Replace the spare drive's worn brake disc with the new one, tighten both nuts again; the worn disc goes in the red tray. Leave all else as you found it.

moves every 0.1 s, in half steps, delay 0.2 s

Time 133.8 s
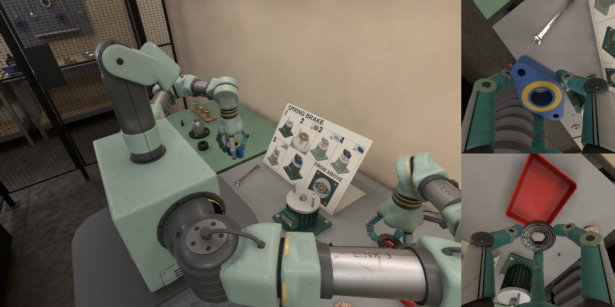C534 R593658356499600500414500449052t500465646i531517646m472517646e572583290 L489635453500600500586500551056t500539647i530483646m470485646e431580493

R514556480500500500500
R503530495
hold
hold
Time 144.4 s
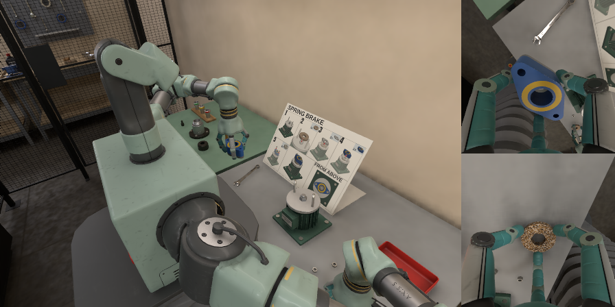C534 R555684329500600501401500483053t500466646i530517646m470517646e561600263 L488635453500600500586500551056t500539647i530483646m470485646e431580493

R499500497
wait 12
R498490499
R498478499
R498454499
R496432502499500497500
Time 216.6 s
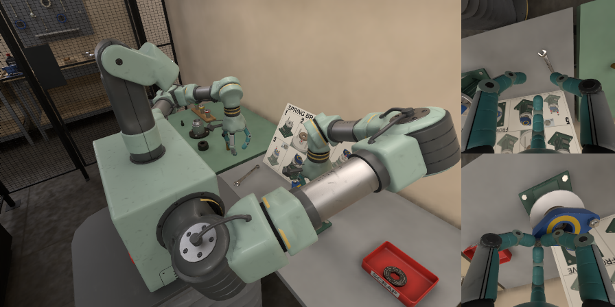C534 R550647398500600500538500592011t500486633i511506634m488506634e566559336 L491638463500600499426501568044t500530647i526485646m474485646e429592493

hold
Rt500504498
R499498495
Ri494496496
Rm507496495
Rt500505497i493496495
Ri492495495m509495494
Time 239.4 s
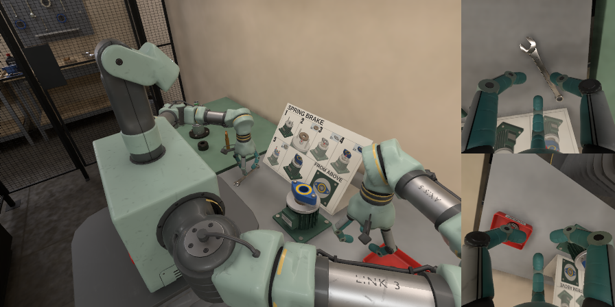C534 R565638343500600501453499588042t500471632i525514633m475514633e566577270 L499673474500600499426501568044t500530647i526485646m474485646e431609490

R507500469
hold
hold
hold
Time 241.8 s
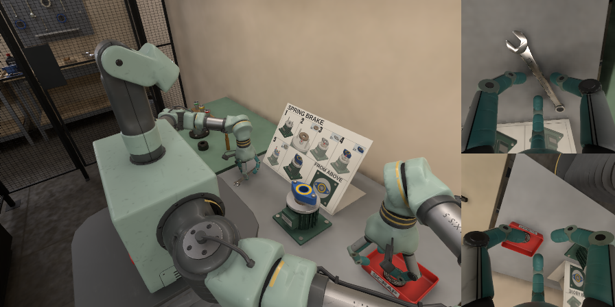C534 R568638334500600500453500588044t500470632i526515633m474515633e562577263 L501683478505600495427507568044t500530647i526485646m474485646e428614489

hold
hold
L497496501
hold
hold
L500498500
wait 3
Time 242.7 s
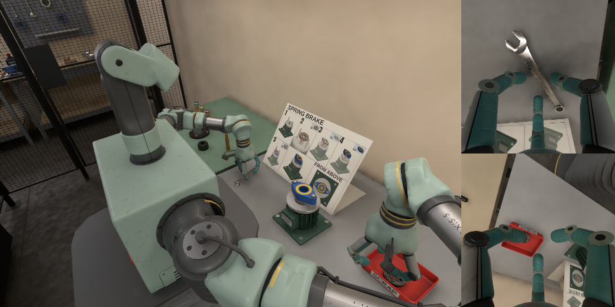C534 R568638334500600500453500588044t500470632i526515633m474515633e562577263 L501683478505600495427507568044t500530647i526485646m474485646e428613489

L498500499
L497504498
L497506498
L497508498
L498508499
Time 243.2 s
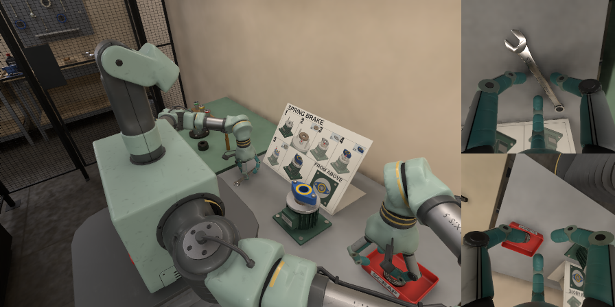C534 R568638334500600500453500588044t500470632i526515633m474515633e562577263 L501683478505600495427507568044t500530647i526485646m474485646e428614489

L498498499
hold
L499496497
hold
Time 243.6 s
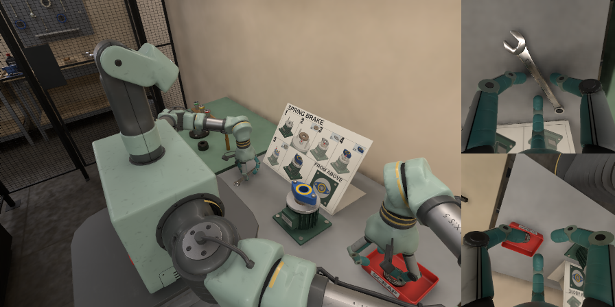C534 R568638334500600500453500588044t500470632i526515633m474515633e562577263 L501684478505600495427507568044t500530646i526485646m474485646e428614489

hold
hold
Lt500495500i496502500m504502500
hold
Lt500495500
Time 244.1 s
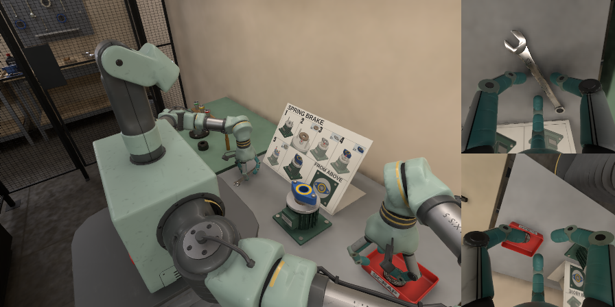C534 R568638334500600500453500588044t500470632i526515633m474515633e562577263 L501684478505600495427507568044t500530646i526485646m474485646e428614489

Lt500495500i496502500m504502500
Lt500495500i496502500m504502500
Lt500495500i496502500
Lt500495500i496502500m504502500
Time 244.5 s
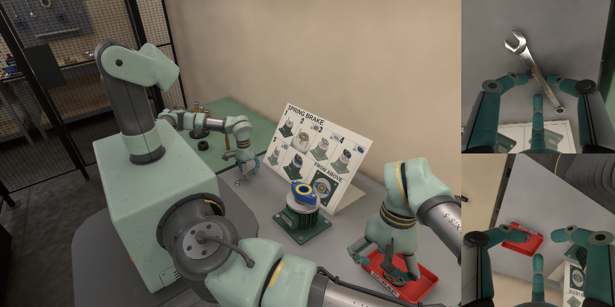C534 R568638334500600500453500588044t500470632i526515633m474515633e562577263 L501684478505600495427507568034t500524646i522487646m478487646e428614489

Lt500495500i496502500m504502500
Lt500495500i496502500m504502500
Lt500495500i496503500m504503500
Lt500495500i496503500m504503500
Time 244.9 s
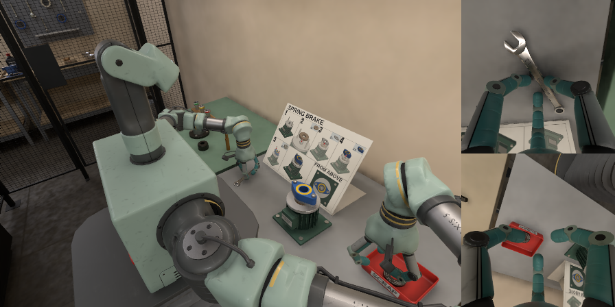C534 R568638334500600500453500588044t500470632i526515633m474515633e562577263 L501684478505600495427507568022t500518647i517490646m483490646e428614489

Lt500495500i496503500m504503500
Lt500500499i496503500m504503500
Lt500501500i495503500m505503500
L498500499i495503499m505504499
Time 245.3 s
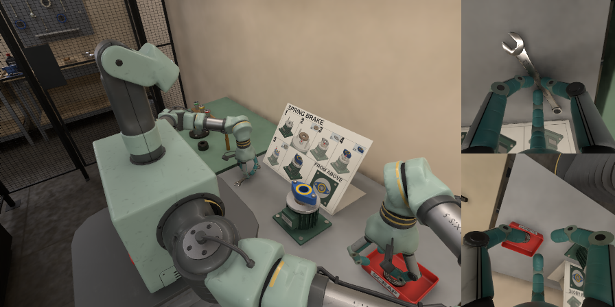C534 R568638334500600500453500588044t500470632i526515633m474515633e562577263 L501684478505600495427507568015t500514647i514492647m486492647e428614489

L498502499i495503499m505504499
Lm505504499
Li500501500m505504500
Lm505504499
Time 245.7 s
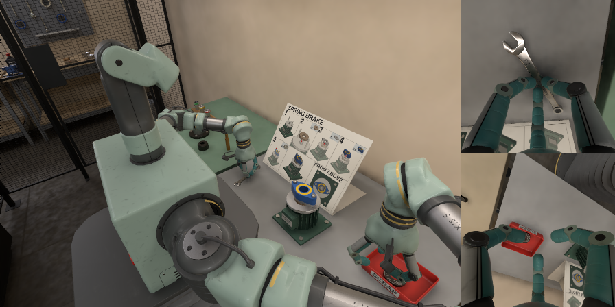C534 R568638334500600500453500588044t500470632i526515633m474515633e562577263 L501684478506600495427507568010t500515647i509494647m490494647e428614489

Lt500493497i492506496m508506495
hold
Lt500492496i491506495m507506494
Lt500493497i492506495m508506494
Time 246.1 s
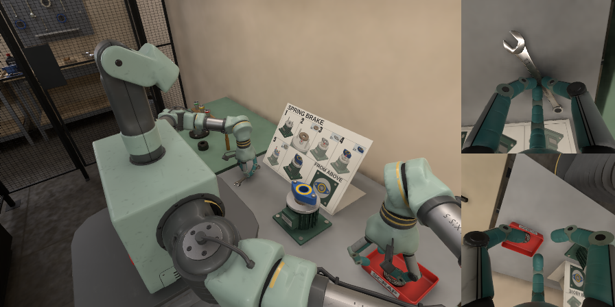C534 R568638334500600500453500588044t500470632i526515633m474515633e562577263 L501684478506600495427507568007t500515647i509494647m494495648e428614489

Lt500493497i491507494m509507493
Lt500493497i490508493m510508493
Lt500492496i489509492m511509492
L498500499i488509491m512509491
Lt500491495m514510490
Lt500490495i487510490m515511489
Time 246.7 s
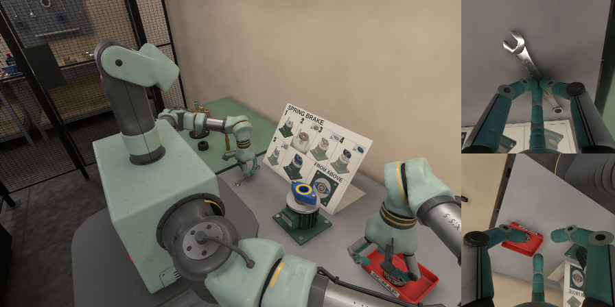C534 R568638334500600500453500588044t500470632i526515633m474515633e562577263 L501684478505600495427507568003t500511645i506494646m494494647e428614489

Lt500489495i486511490
Lt500488494i485511489m516512488
Lt500487494i484512488m517512487
Lt500487493i483512487m518513486
Lt500486492i482513486m519513485
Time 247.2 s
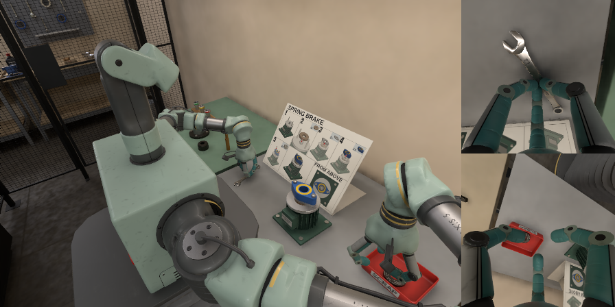C534 R568638334500600500453500588044t500470632i526515633m474515633e562577263 L501684478505600495427507568002t500511645i505494646m494494647e428614489

Lt500485492i482514485m520514484
Lt500484491i481514484m521514483
Li480515483m522515482
Lt500483490i479515482m523515481
Lt500482489i478516481m524516480
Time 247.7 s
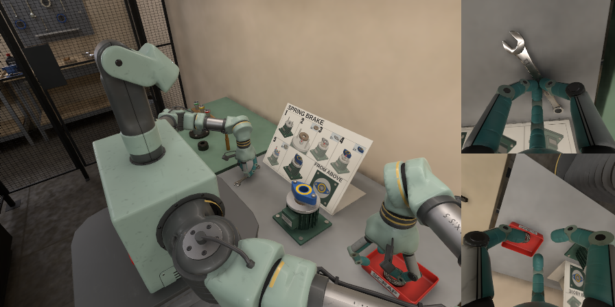C534 R568638334500600500453500588044t500470632i526515633m474515633e562577263 L501684478505600495427507568002t500511645i505494646m494494646e428614489

Lt500481489m524516479
Lt500481488i477517479m525517478
Lt500480488i476517479m526517477
Lt500479487i475518477m527518476
Lm527518475
Lt500478486i474518476m528518474
hold
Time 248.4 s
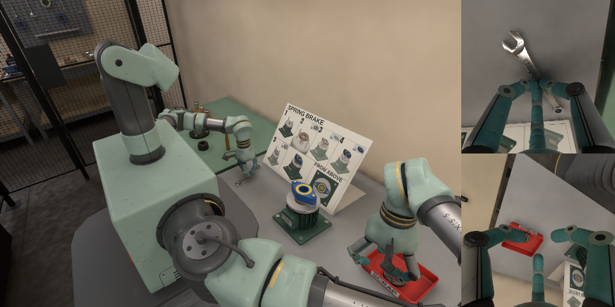C534 R568638334500600500453500588044t500470632i526515633m474515633e562577263 L501684478505600495427507568002t500511645i505494645m494494646e428614489

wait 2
L498486499502500501500
L498472499502500504500
L500450496506502506500
L503432490508506507500
L510416471508522507500
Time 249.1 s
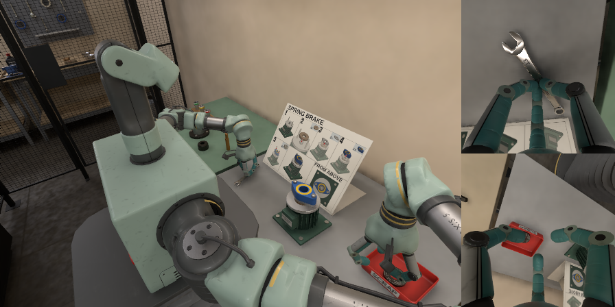C534 R568638334500600500453500588044t500470632i526515633m474515633e562577263 L501681478503600496427505569002t500511645i504494645m494495646e429612489

L521408450506540506500
L531404428503560502500
L538406413502572501500
L540406405502578501500
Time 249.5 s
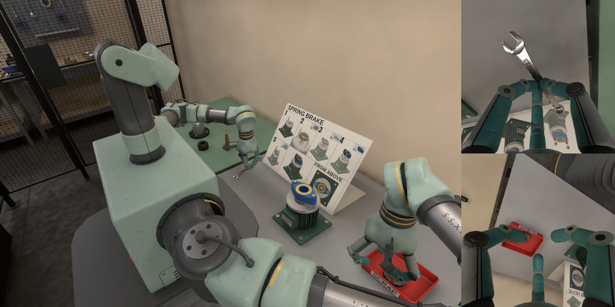C534 R568638334500600500453500588044t500470632i526515633m474515633e562577263 L504667471500600500441500581002t500511645i504494645m494495646e436606491

L539406402501580503500
L539406402501582503500
L542408402499582502500
L542418399499582502500
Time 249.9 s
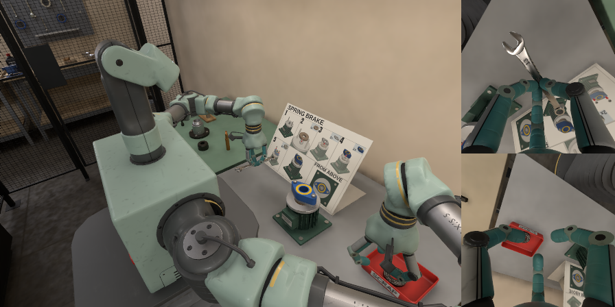C534 R568638334500600500453500588044t500470632i526515633m474515633e562577263 L511651456500600501484499599002t500511645i504494645m494495646e450598490

L544428396500582500500
L545444389500582500500
L550458385500582500500
L551476379499582502500
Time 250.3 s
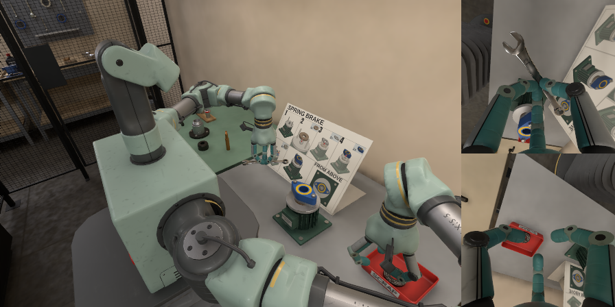C534 R568638334500600500453500588044t500470632i526515633m474515633e562577263 L518639438500600501531499595002t500511645i504494645m494495646e467588485

L553488376501582503500
L554494374499582502500
L554496374499582502500
L554496374499580502500
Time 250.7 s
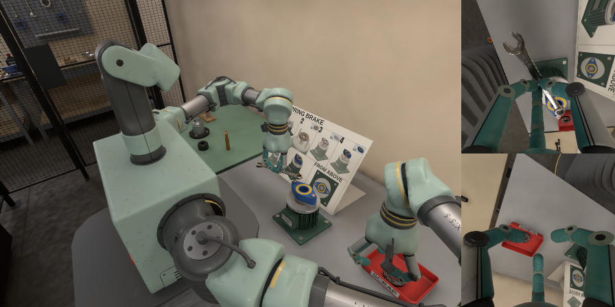C534 R568638334500600500453500588044t500470632i526515633m474515633e562577263 L526636421499600502567500574002t500511645i504494645m494495646e481584476

L552498373499580502500
L552496373499580502500
L553498376497582501500
L550498381498578499500
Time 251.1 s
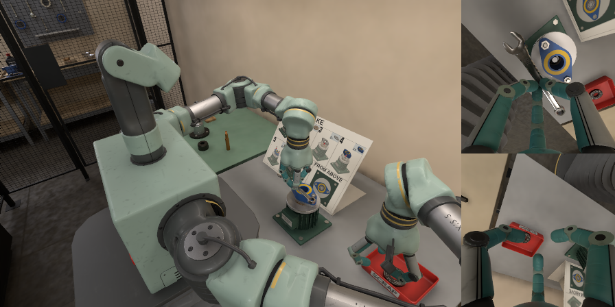C534 R568638334500600500453500588044t500470632i526515633m474515633e562577263 L536636399498600502593501535001t500511645i504494645m494495646e499580460

L546502392498570499500
L531510421498550499500
L518516455498530499500
L506514482498514499500
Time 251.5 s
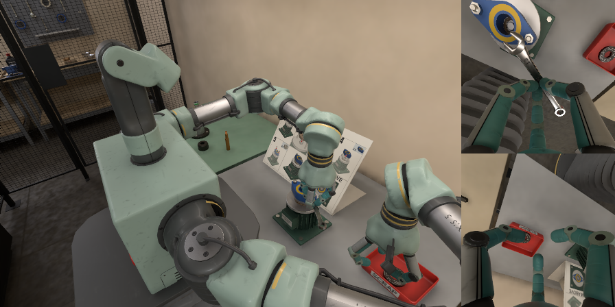C534 R568638333500600500453500588044t500470632i526515633m474515633e562577263 L545637379498600503600502492001t500511646i504494645m494495646e511577441

hold
L497500501
hold
hold
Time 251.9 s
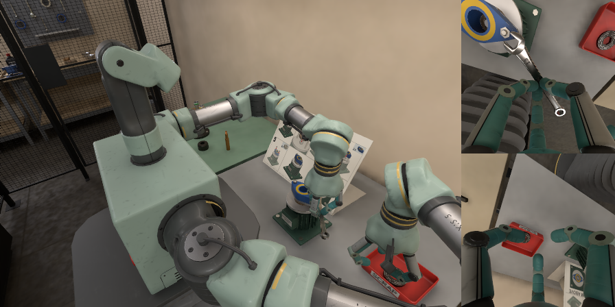C534 R568638334500600500453500588044t500470632i526515633m474515633e562577264 L547639376498600502598502482001t500512646i504494645m495495646e513578436

hold
hold
hold
hold
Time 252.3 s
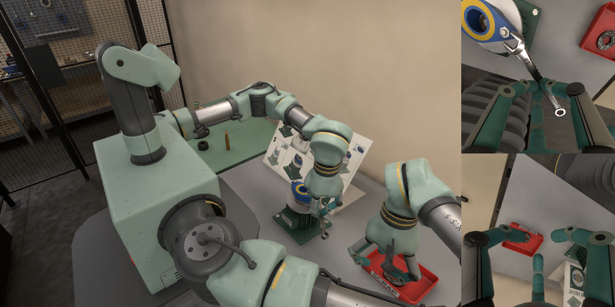C534 R568638333500600500453500588044t500470632i526515633m474515633e562577264 L547639375498600502598502483001t500512646i504494645m495495646e513578436

L495496504
hold
hold
hold
L492506498504502489500
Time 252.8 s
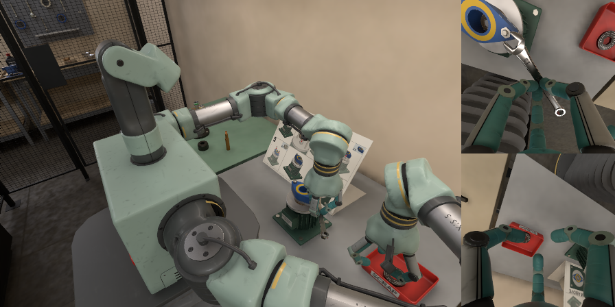C534 R568638334500600500453500588044t500470632i526515633m474515633e562577264 L547639376498600502598502483001t500512646i504494645m495495646e513578436

L489514496511504478500
L487520495509504477500
L490518497
L495514501
L496510502
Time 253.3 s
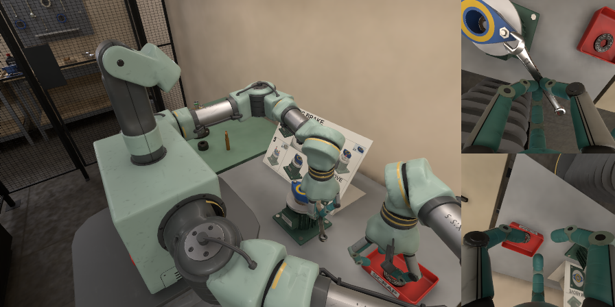C534 R568638334500600500453500588044t500470632i526515633m474515633e562577264 L546642375508599506598493481001t500512646i504494645m495495646e513578436

L497506505
hold
hold
hold
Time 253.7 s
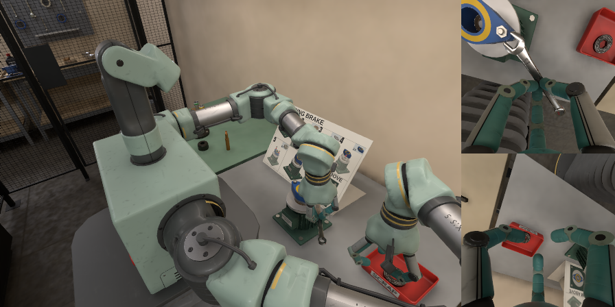C534 R568638334500600500453500588044t500470632i526515633m474515633e562577264 L546644375509599506598492481001t500512646i504494645m495495646e513579437

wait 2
L498496503
L498496503501498498500
hold
L496496502
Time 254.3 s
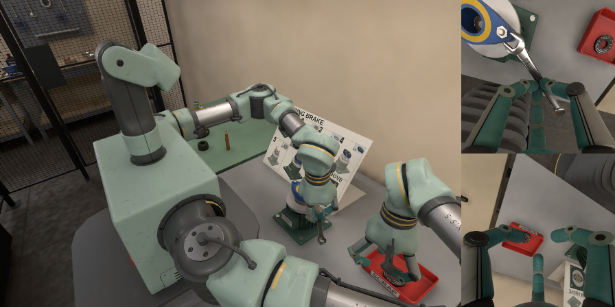C534 R568638334500600500453500588044t500470632i526515633m474515633e562577264 L546644376509599506598492481001t500512646i504494645m495495646e513579437

L495498504
L496498507
L496498507
L495496509
